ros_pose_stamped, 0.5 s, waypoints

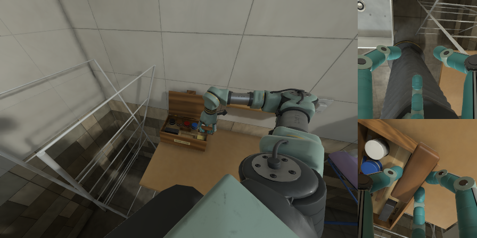R 372 -477 180, 5 -8 -100, -58 81 -9, 31, tips 0 -32 147, 16 12 144, -14 12 145. L 332 298 500, 26 0 -97, 91 -34 24, 55, tips 0 35 147, 30 -18 147, -31 -18 147. Base. Head -38 42. Camera 90 -52 702, 58 -46 -67, -61 -79 0
right_pose: {position: {x: 0.3724, y: -0.4773, z: 0.1799}, orientation: {x: -0.304, y: 0.952, z: -0.045, w: 0.012}}
right_gripper: {position: 0.0311}
right_thumb: {thumb_x: 0.0000, thumb_y: -0.0323, thumb_z: 0.1471}
right_index: {index_x: 0.0160, index_y: 0.0120, index_z: 0.1444}
right_middle: {middle_x: -0.0139, middle_y: 0.0119, middle_z: 0.1454}
left_pose: {position: {x: 0.3318, y: 0.2981, z: 0.5001}, orientation: {x: 0.812, y: 0.568, z: 0.107, w: 0.074}}
left_gripper: {position: 0.0546}
left_thumb: {thumb_x: 0.0000, thumb_y: 0.0352, thumb_z: 0.1467}
left_index: {index_x: 0.0302, index_y: -0.0181, index_z: 0.1465}
left_middle: {middle_x: -0.0307, middle_y: -0.0179, middle_z: 0.1467}
base: {forward: 0.0000, left: 0.0000, turn_left: 0.000}
head: {pan: -0.662, tilt: 0.735}

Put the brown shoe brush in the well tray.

right_pose: {position: {x: 0.4647, y: -0.4117, z: 0.1592}, orientation: {x: -0.308, y: 0.950, z: -0.049, w: 0.015}}
right_gripper: {position: 0.0169}
right_thumb: {thumb_x: 0.0000, thumb_y: -0.0222, thumb_z: 0.1442}
right_index: {index_x: 0.0140, index_y: 0.0065, index_z: 0.1426}
right_middle: {middle_x: -0.0106, middle_y: 0.0034, middle_z: 0.1424}
left_pose: {position: {x: 0.3318, y: 0.2989, z: 0.4999}, orientation: {x: 0.812, y: 0.569, z: 0.106, w: 0.075}}
left_gripper: {position: 0.0550}
left_thumb: {thumb_x: 0.0000, thumb_y: 0.0353, thumb_z: 0.1467}
left_index: {index_x: 0.0300, index_y: -0.0181, index_z: 0.1465}
left_middle: {middle_x: -0.0310, middle_y: -0.0181, middle_z: 0.1466}
